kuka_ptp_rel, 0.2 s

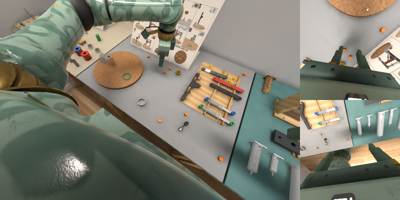R joints 126 58 -75 134 -106 132 -146, 347 -222 256, 0 0 -100, 0 -100 0, 110. L joints 101 42 -90 94 124 -111 26, 553 222 69, -3 3 -100, 89 46 -1, 42. Torso joints 205. Base. Head 34 63. Camera 179 36 437, 37 26 -89, 57 -82 0

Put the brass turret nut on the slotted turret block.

R: PTP_REL {A1 0.02, A2 -0.05, A3 0.04, A4 0.03, A5 0.04, A6 0.01, A7 0.09}
L: PTP_REL {A1 -0.64, A2 -7.62, A3 -0.41, A4 -5.54, A5 -2.23, A6 3.07, A7 5.86}
